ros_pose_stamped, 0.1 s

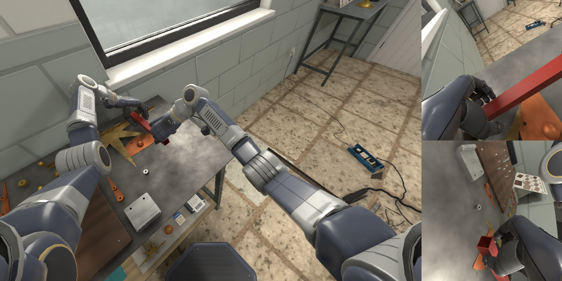R 525 191 87, 35 36 -87, -72 70 0, 9, tips 15 30 124, 15 63 125, 7 45 63, -10 43 56, -22 42 51. L 649 319 58, -12 -12 -99, -72 70 1, 43, tips 15 -18 125, 21 -75 125, 4 -76 125, -12 -76 122, -28 -78 110. Base. Head 0 53. Camera 110 2 622, 60 0 -80, 0 -100 0
right_pose: {position: {x: 0.5247, y: 0.1913, z: 0.0866}, orientation: {x: -0.377, y: 0.889, z: 0.100, w: 0.240}}
right_gripper: {position: 0.0091}
right_thumb: {thumb_x: 0.0150, thumb_y: 0.0298, thumb_z: 0.1242}
right_index: {index_x: 0.0152, index_y: 0.0631, index_z: 0.1249}
right_middle: {middle_x: 0.0066, middle_y: 0.0447, middle_z: 0.0626}
right_ring: {ring_x: -0.0100, ring_y: 0.0430, ring_z: 0.0561}
right_little: {little_x: -0.0219, little_y: 0.0417, little_z: 0.0512}
left_pose: {position: {x: 0.6491, y: 0.3192, z: 0.0581}, orientation: {x: 0.389, y: -0.918, z: 0.030, w: 0.079}}
left_gripper: {position: 0.0425}
left_thumb: {thumb_x: 0.0146, thumb_y: -0.0181, thumb_z: 0.1247}
left_index: {index_x: 0.0211, index_y: -0.0752, index_z: 0.1254}
left_middle: {middle_x: 0.0038, middle_y: -0.0760, middle_z: 0.1249}
left_ring: {ring_x: -0.0124, ring_y: -0.0758, ring_z: 0.1217}
left_little: {little_x: -0.0275, little_y: -0.0785, little_z: 0.1096}
base: {forward: 0.0000, left: 0.0000, turn_left: 0.000}
head: {pan: 0.001, tilt: 0.920}

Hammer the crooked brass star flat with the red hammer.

right_pose: {position: {x: 0.5244, y: 0.1911, z: 0.0873}, orientation: {x: -0.376, y: 0.889, z: 0.101, w: 0.240}}
right_gripper: {position: 0.0000}
right_thumb: {thumb_x: 0.0202, thumb_y: 0.0627, thumb_z: 0.1102}
right_index: {index_x: 0.0212, index_y: 0.0330, index_z: 0.1110}
right_middle: {middle_x: 0.0066, middle_y: 0.0447, middle_z: 0.0627}
right_ring: {ring_x: -0.0101, ring_y: 0.0433, ring_z: 0.0560}
right_little: {little_x: -0.0212, little_y: 0.0408, little_z: 0.0519}
left_pose: {position: {x: 0.6489, y: 0.3192, z: 0.0572}, orientation: {x: 0.388, y: -0.918, z: 0.031, w: 0.079}}
left_gripper: {position: 0.0192}
left_thumb: {thumb_x: 0.0146, thumb_y: -0.0311, thumb_z: 0.1247}
left_index: {index_x: 0.0211, index_y: -0.0627, index_z: 0.1254}
left_middle: {middle_x: 0.0037, middle_y: -0.0639, middle_z: 0.1250}
left_ring: {ring_x: -0.0124, ring_y: -0.0632, ring_z: 0.1217}
left_little: {little_x: -0.0276, little_y: -0.0678, little_z: 0.1096}
